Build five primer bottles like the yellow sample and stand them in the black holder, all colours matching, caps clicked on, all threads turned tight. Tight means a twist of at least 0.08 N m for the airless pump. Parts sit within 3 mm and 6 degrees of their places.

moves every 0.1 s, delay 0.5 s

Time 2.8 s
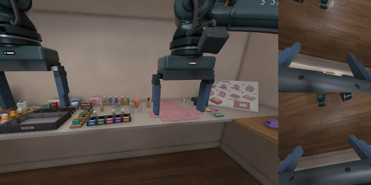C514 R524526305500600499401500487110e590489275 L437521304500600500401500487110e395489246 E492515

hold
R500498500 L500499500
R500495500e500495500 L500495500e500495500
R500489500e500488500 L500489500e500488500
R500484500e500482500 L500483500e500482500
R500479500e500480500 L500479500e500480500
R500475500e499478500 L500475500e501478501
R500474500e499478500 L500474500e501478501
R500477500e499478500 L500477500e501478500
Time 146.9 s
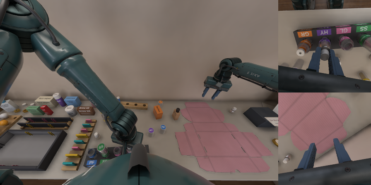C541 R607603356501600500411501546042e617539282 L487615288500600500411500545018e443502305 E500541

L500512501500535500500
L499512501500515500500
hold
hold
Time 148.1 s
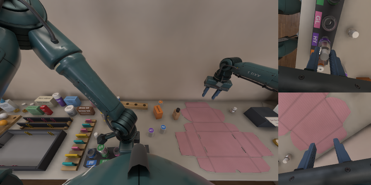C541 R607602355501600500411501546042e617539282 L487615288500600500499500600030e443500304 E500541

L497473504500492500500e476488493
L494477508500486500500e469497497
L488484514500483500500e462508500
L482490521500482500500e460512499
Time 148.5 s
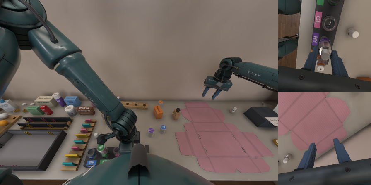C541 R607602355501600500411501546042e617539281 L487612288500600500499500600030e442499303 E500541

L478496526500482500500e459516499
L476499528499482500500e458522499
L477500527499483500500e463522498
L480501523500486501500e471520498
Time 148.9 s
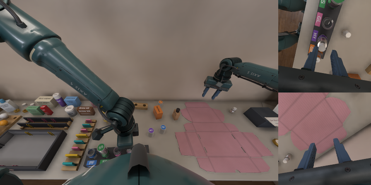C541 R607603355500600500411501546042e617539282 L485603291500600500483500598030e429497301 E500541

L488501514501492501500
hold
hold
L500500500500500500500
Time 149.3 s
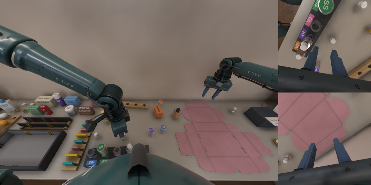C541 R607602355501600500411501546042e617539282 L476601302501600499458501591030e412505301 E500541

L500500500
hold
B500498500
B500494500
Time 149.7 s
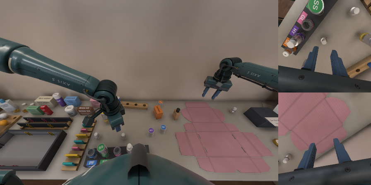C541 R607603355501600500411501546042e617539282 L473602306500600500451500587030e408508300 E500541

B500488500
B500483500
B500478500
B499475500
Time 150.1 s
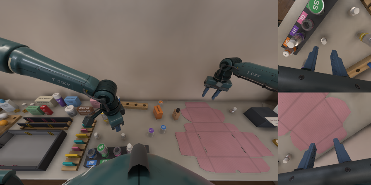C541 R607603355501600500411501546042e617539282 L473601306500600500451500587030e408508300 E500541

B499471500
B500468500
B500465500
B500464500
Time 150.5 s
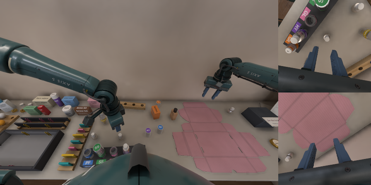C541 R607603355501600500411501545042e617539282 L473601306500600500451500587030e408508300 E500541

B499463500
B499461500
B499461500
B500462500
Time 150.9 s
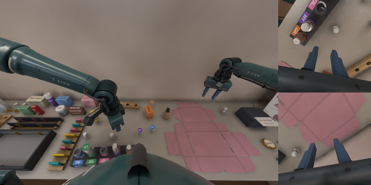C541 R607603355501600500411501546042e617539282 L473601306500600500451500587030e408508300 E500541

B500464500
B500466500
B499468500
B499471500
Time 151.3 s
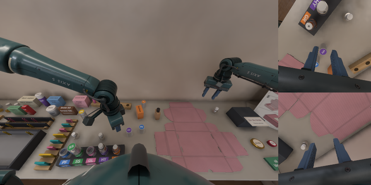C541 R607603355501600500411501546042e617539282 L473601306500600500451500587030e408508300 E500541

B500474500
B500478500
B500483500
B500487500
